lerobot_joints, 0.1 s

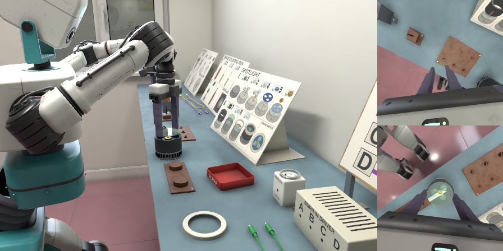R joints 120 -6 -112 73 -53 78 123, 435 82 878, 0 0 -100, 81 59 0, 85. L joints 114 56 -101 85 -78 100 -126, 493 362 912, 0 0 -100, 42 -91 0, 34. Torso joints 216. Base. Camera 103 -953 1243, 35 88 -31, 93 -38 -2
{"right_j1.pos": 120.5, "right_j2.pos": -6.3, "right_j3.pos": -112.0, "right_j4.pos": 73.4, "right_j5.pos": -52.6, "right_j6.pos": 77.8, "right_j7.pos": 123.2, "right_grip.pos": 67, "left_j1.pos": 113.5, "left_j2.pos": 56.0, "left_j3.pos": -100.5, "left_j4.pos": 84.9, "left_j5.pos": -77.8, "left_j6.pos": 100.1, "left_j7.pos": -126.2, "left_grip.pos": 27, "t1.pos": 216.5, "forward.pos": 0.0, "left.pos": 0.0, "turn_left.pos": 0.0}

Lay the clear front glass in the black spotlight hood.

{"right_j1.pos": 120.1, "right_j2.pos": -6.3, "right_j3.pos": -112.3, "right_j4.pos": 73.3, "right_j5.pos": -52.8, "right_j6.pos": 77.5, "right_j7.pos": 123.1, "right_grip.pos": 63, "left_j1.pos": 113.5, "left_j2.pos": 56.0, "left_j3.pos": -100.5, "left_j4.pos": 84.9, "left_j5.pos": -77.8, "left_j6.pos": 100.1, "left_j7.pos": -126.2, "left_grip.pos": 27, "t1.pos": 216.5, "forward.pos": -0.1, "left.pos": 0.0, "turn_left.pos": 0.0}
